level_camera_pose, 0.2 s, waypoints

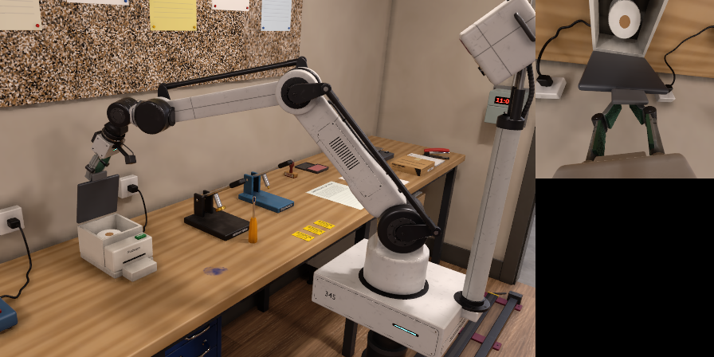R -522 492 1369, -50 85 18, -34 0 -94, 15. Base. Camera 751, 1 33 94, 100 -4 0
R369623592450585518466500406015 B500500500

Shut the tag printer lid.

R379628585446582520466501406015 B499500500
